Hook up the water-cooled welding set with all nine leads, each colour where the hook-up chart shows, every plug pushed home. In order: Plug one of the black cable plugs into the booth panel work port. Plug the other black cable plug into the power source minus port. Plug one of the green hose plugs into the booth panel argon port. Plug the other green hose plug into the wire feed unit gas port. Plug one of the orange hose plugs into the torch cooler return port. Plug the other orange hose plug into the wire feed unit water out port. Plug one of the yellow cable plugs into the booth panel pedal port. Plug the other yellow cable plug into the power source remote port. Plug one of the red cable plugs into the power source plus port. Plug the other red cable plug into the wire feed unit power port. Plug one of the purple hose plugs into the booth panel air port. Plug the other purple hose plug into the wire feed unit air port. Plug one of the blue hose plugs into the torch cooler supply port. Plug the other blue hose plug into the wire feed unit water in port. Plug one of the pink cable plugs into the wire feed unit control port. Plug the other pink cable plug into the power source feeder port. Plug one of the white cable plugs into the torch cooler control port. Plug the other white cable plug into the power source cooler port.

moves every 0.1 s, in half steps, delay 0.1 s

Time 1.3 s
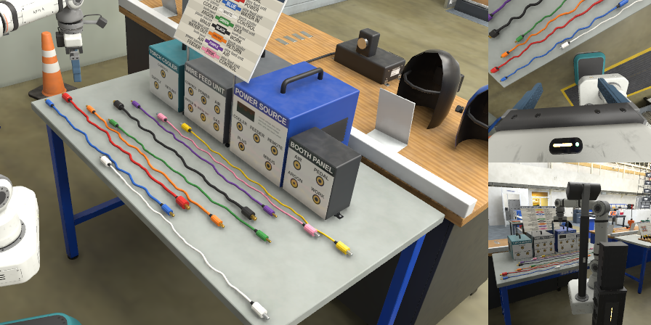C536 R388697628500600501530501405110e344647546

hold
B503500497
B512500489
B523499477
B534499463
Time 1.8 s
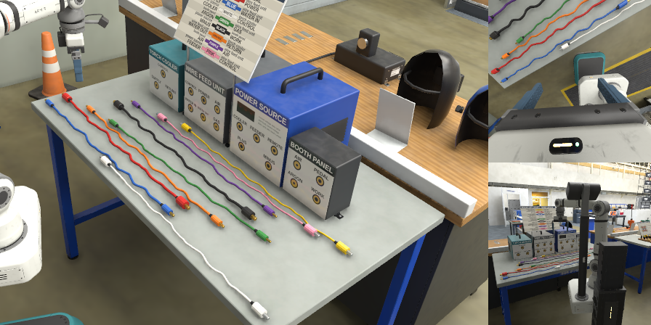C536 R393697628500600501529501404110e349647547

R506502500 B541499452
R502500499 B546498444
B548498437
B546497436
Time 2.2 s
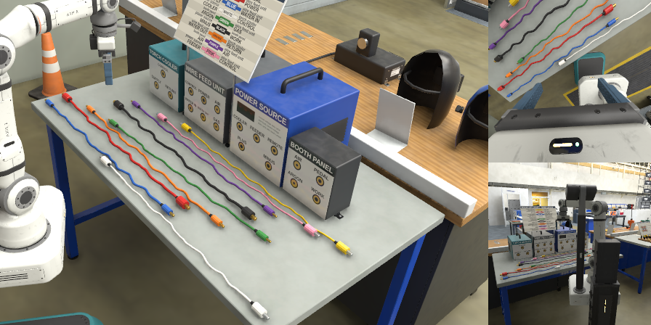C536 R424697625500600501518501402110e367647549

B539497441
B531497452
B520496469
B509495486
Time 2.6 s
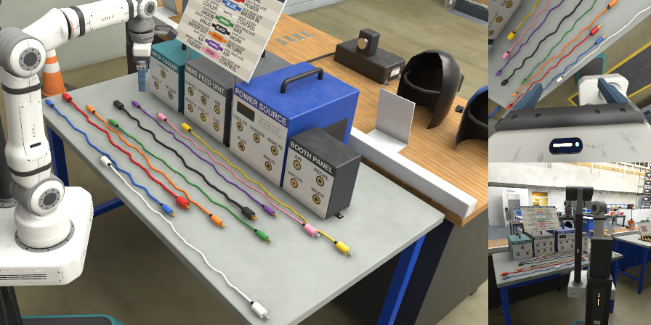C536 R443697620500600501507501400110e380647550

R492498502 B505494506
B509494527
B514494551
R505502503 B517495577
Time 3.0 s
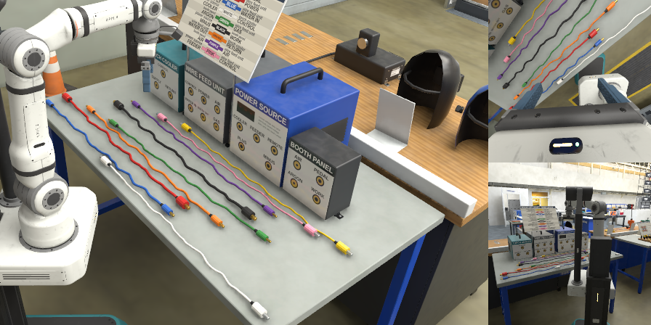C536 R444697623500600501511501401110e383647551

R495500504 B519496594
B521498601
B521498601
B518497593
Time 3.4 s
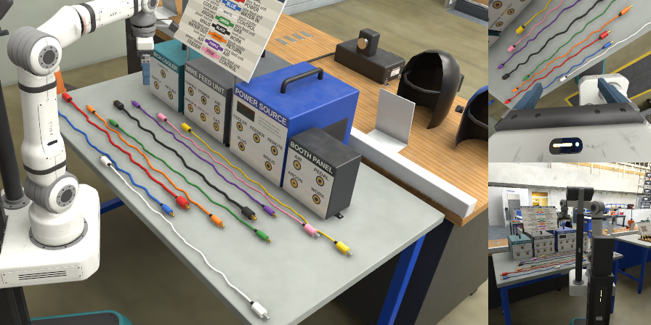C536 R438698634500600501524501403110e389647554

B514498576
hold
R502502501
hold
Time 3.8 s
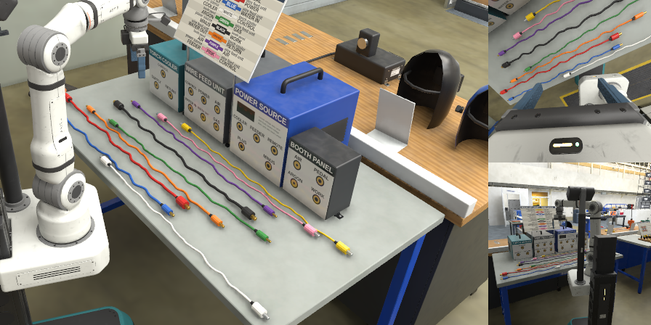C536 R430697640500600501535501406110e391647556

hold
R505502503
hold
hold
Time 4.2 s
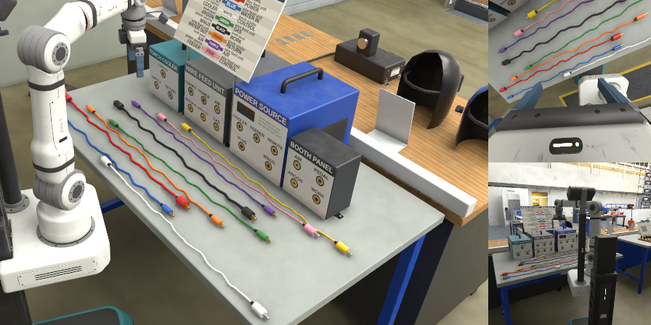C536 R430697641500600501536501407110e391647557

hold
hold
hold
R511508495499504498460 B500500500
R526518488501508498460
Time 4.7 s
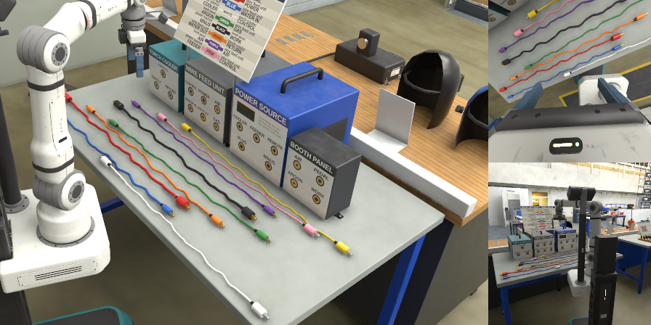C536 R430697641500600501536501407110e391647556

R550534479503516495460
R567548472502522491500
R579558466501526489460
R585560464503526489460
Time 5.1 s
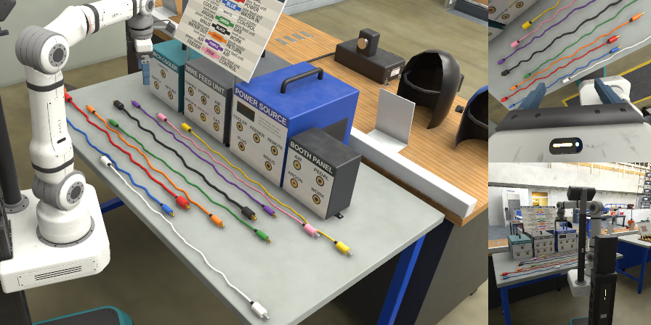C536 R443707636505600501522500403083e391647556

R587560461503526489460
R587560461500528487463
R585562464500528487500
R587562461498528488500
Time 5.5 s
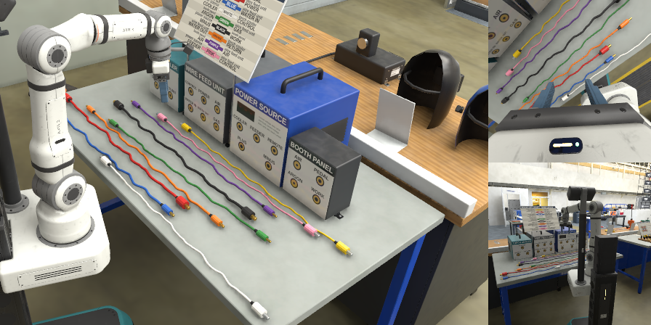C536 R461719628513599501503501400047e393647557

R587562461498528488500
R587562461498528488500
R587562461498526488500
R587560461498526488500
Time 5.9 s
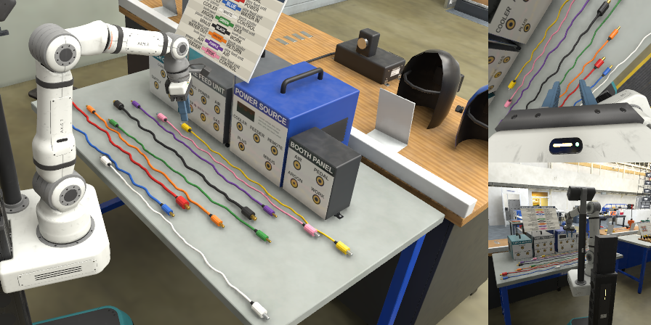C536 R478732620520598497484500401037e400648562

R587560461497528489500
R587562461496528487500
R587562461496528487500
R584562460497528489500
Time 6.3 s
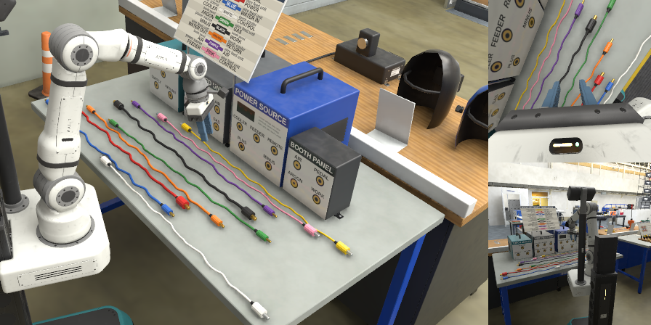C536 R493743613525596491467500405037e411650568

R587560461495528489500
R587560461495526489500
R583558463493526490500
R575554465493524492500
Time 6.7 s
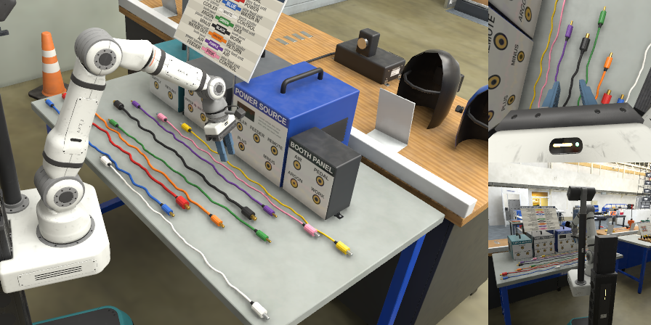C536 R512757604529594482448500415037e425655574

R559540474496518493500
R539526484498512494500
R518512490499506496500
hold
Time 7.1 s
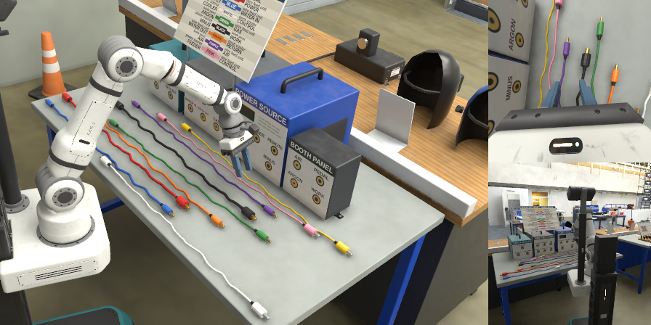C536 R521763600530593477440500420037e433660576

R502500499
R500500500499500498500
hold
hold
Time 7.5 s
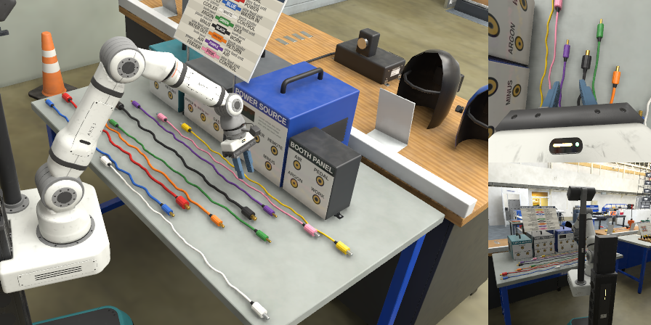C536 R522763600531592476439500420037e434660576

hold
R502504491500504500500
R504512478500510500500
R506528458500520500500
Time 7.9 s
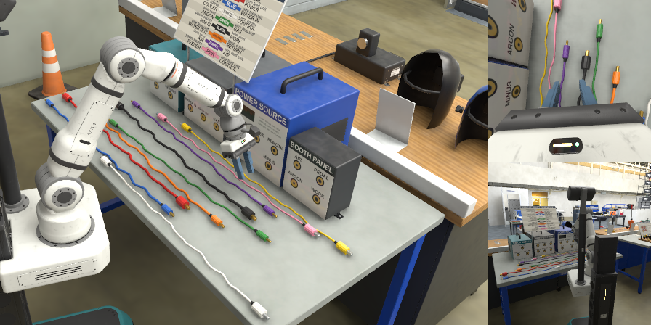C536 R522765597530592475436500423037e434660576

R509538441500528500500
R511544432500532500500
R509542434500532500500
R506534450500524500500
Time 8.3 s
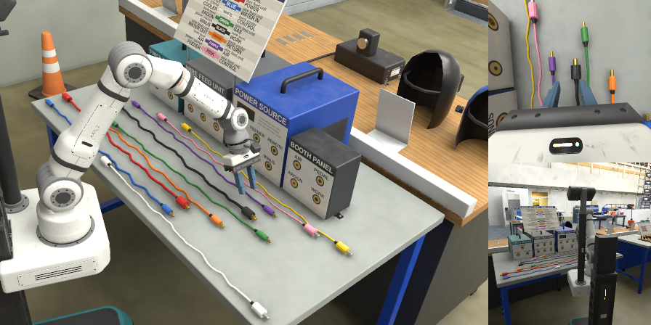C536 R524773585524592470422500437037e440663574

R505522467500516500500
R503510482500508500500
hold
hold
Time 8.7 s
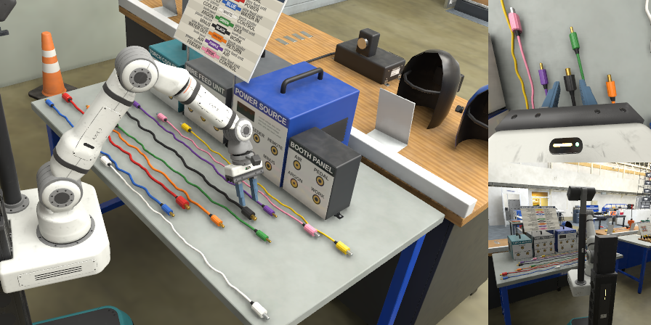C536 R525776581522592468418500443037e443664573

R498500501
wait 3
R501510498
R501522498499498498500
R501536496499496498500
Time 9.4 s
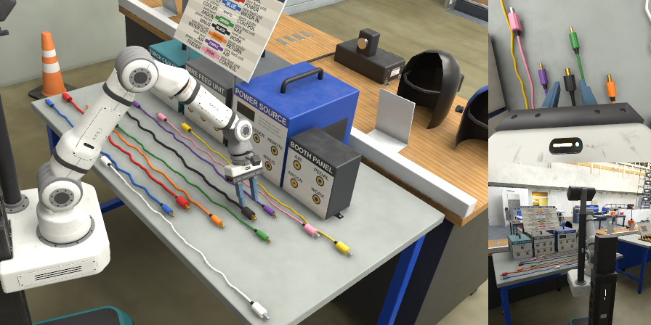C536 R525778581523592468418500443037e444665573

R501540498
R501538498500498500500
R499532498
R498524499
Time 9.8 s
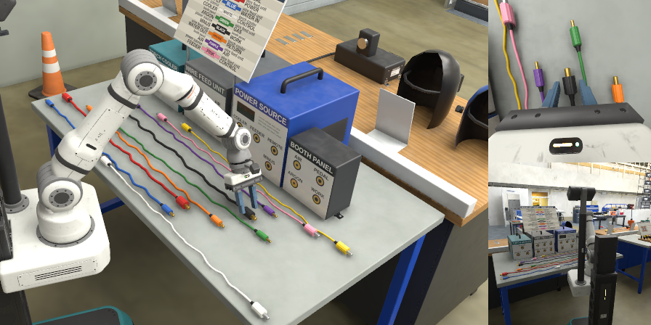C536 R525785580523592468419500441037e447668575

R500516500
hold
hold
hold
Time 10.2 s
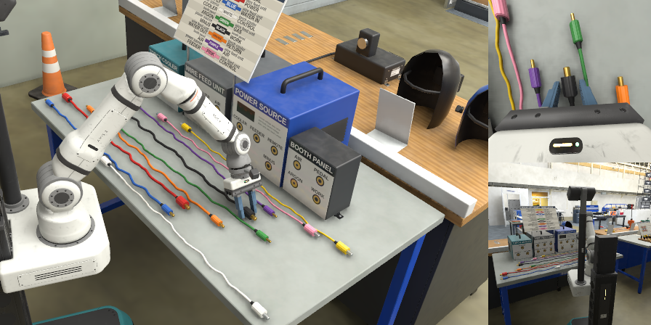C536 R525787580524592468419501441037e448669575

R500500500500500500463
hold
hold
hold
hold
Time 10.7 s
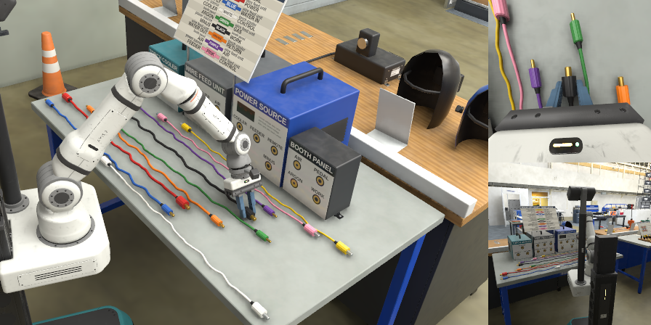C536 R525788580524592468419500441027e449669575

hold
R499498498
R499486498
R500472500
R502454501500496500500
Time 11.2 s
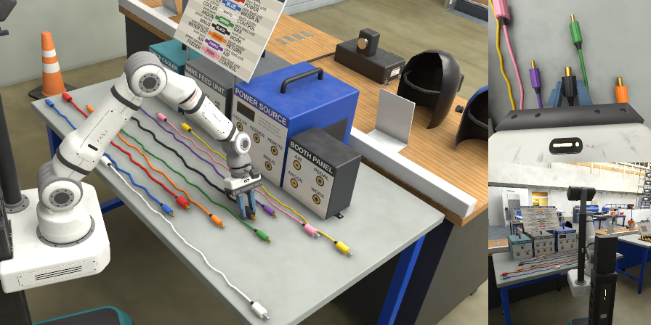C536 R525785580524592468419500441026e447668574

R508444500500492500500
R516450497500482500500
R525466494500472500500
R532482495500464500500
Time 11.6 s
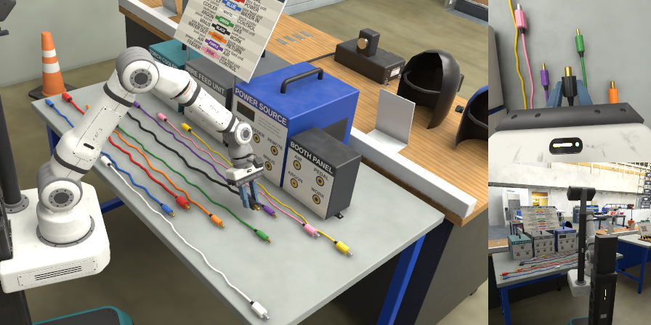C536 R529776579528592472429500430026e443664572

R534486494500462500500
R534488496500460500500
R534488496500460500500
R534490496500460500500
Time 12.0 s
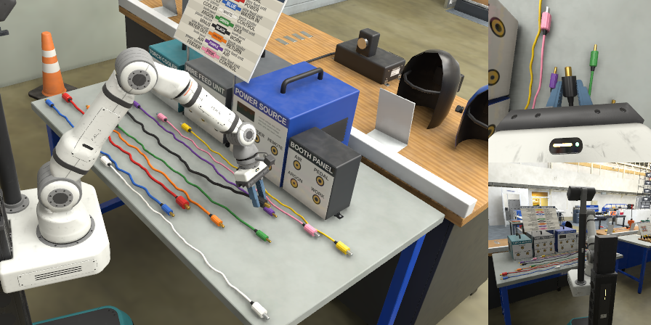C536 R535774579534592480448500414026e444664569

R534490496500462500500
R534490494500460500500
R532490496500460500500
R532490495500460500500
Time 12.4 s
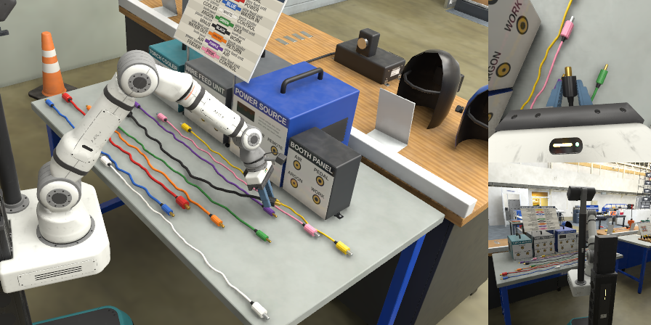C536 R542772578538592490474500404026e445664566

R532490496500460500500
R532490496500460500500
R532490496500460500500
R530490495500460500500
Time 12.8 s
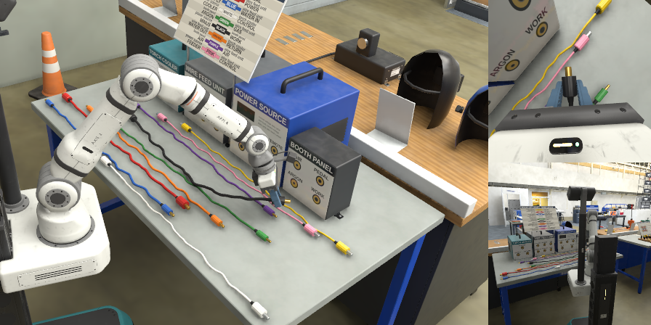C536 R549770577540592502505500400026e448666563

R530490497500460500500
R530490497500460500500
R530490497500458500500
R532490495500458500500
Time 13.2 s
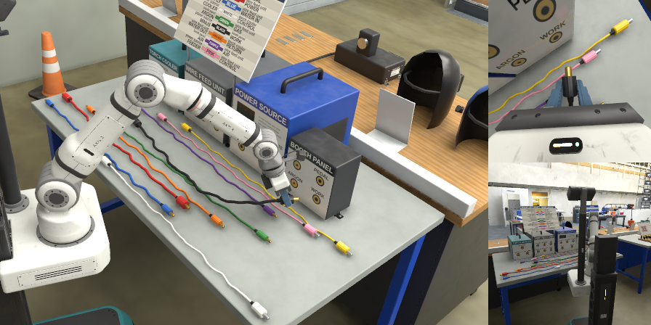C536 R556768576538592512532500405026e452668560

R530488495500460500500
R530490495500460500500
R530490495500460500500
R529502498500466500500
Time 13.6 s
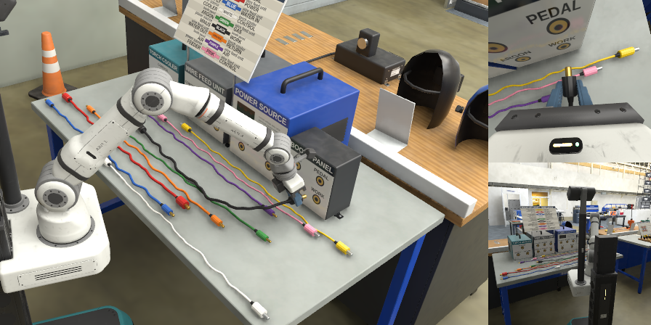C536 R561766575534592521554499416027e457673557

R526514503500474500500
R522534510500484500500
R520544511500492500500
R514540511
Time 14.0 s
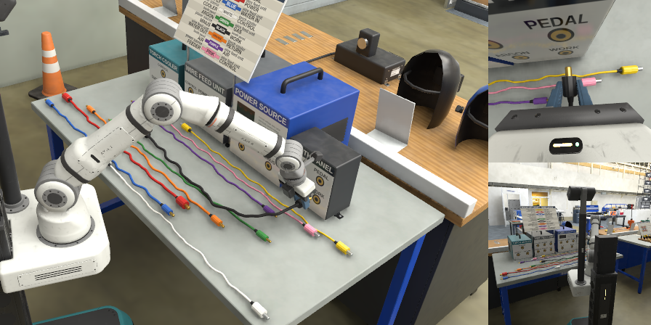C536 R566773577530592525565500424027e464679557

R509526508
R504512505
hold
hold
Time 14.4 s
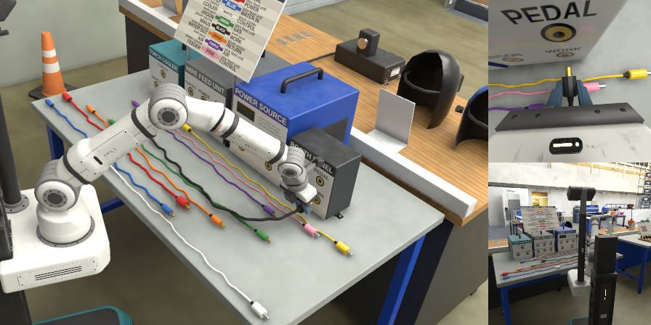C536 R567776578531592525565500424027e466681558

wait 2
R507498508500496500500
R513496515502494499500
R516498518
R517498514
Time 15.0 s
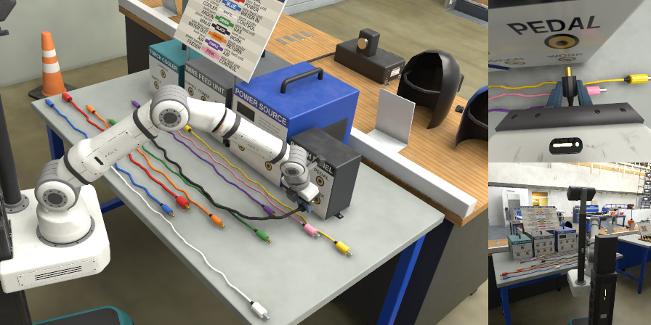C536 R570775581530592527566500425027e467683558

R515498514
R515498514
R509500510
hold
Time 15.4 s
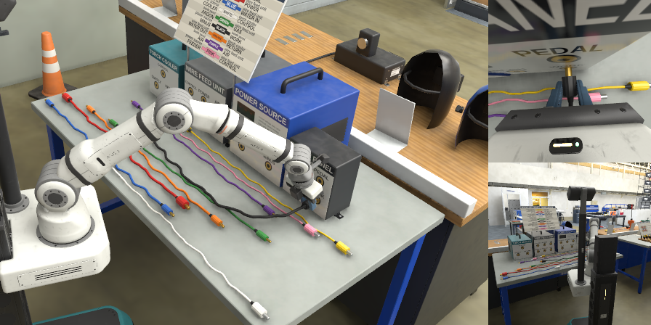C536 R572775583530592527567500425027e469686560

hold
R502498499
hold
R508498506
R519500515
R528500523
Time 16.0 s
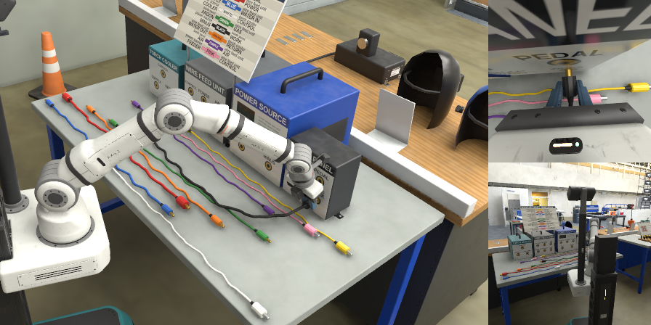C536 R573775583530592527567500425027e470687560

R527500521
R527500521
R527500521
R516500510
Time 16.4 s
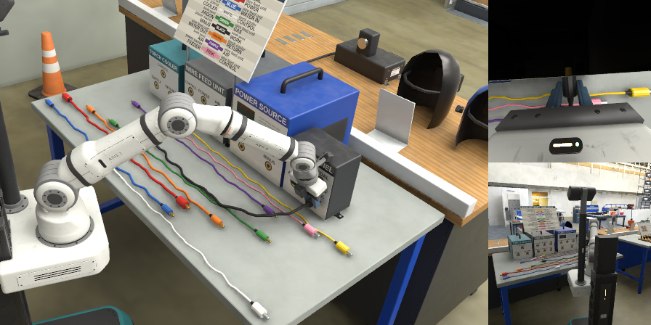C536 R575775585528593526566501425027e472690561

R504500501
R499500496
hold
R499498496
